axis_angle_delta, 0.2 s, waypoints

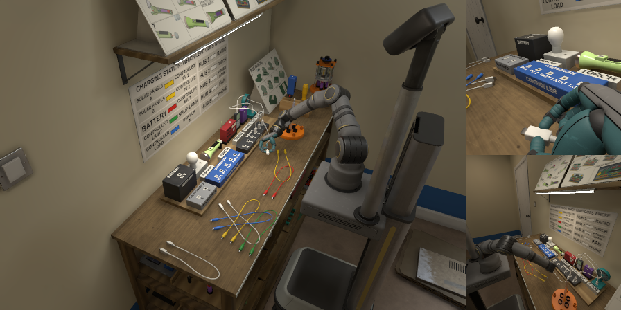R 431 -82 73, -40 69 -60, 87 50 0, 3, tips 14 27 91, 15 48 92, 5 38 53. Base. Camera -15 1107 1002, 38 -71 -60, -88 -47 0

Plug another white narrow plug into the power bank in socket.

position: -0.5 1.1 7.5; rotation: -0.70 -0.42 0.58 11.4; gripper: 0.0; thumb: 0.1 0.9 -0.4; index: 0.2 -0.9 -0.6; middle: 0.0 0.1 0.1
base: 0.0 -0.1 0.0
